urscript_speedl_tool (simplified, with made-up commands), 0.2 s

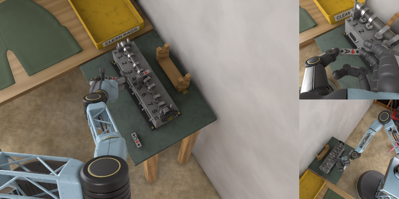R -185 1336 665, 11 67 74, 99 -2 -12, 60, tips 0 -40 176, 30 50 178, 0 43 178, -30 -26 119. Base. Camera 2252, -1 92 39, 100 1 0

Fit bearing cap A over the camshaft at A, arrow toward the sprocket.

speedl(in_tool([0.210, 0.047, 0.044, 0.50, 0.01, -0.46]), a=5)
rq_move(180)
set_thumb([0.000, 0.000, 0.000])
set_index([0.000, 0.000, 0.000])
set_middle([0.000, 0.000, 0.000])
set_ring([0.000, 0.000, 0.000])
set_base([0.000, 0.000, 0.00])
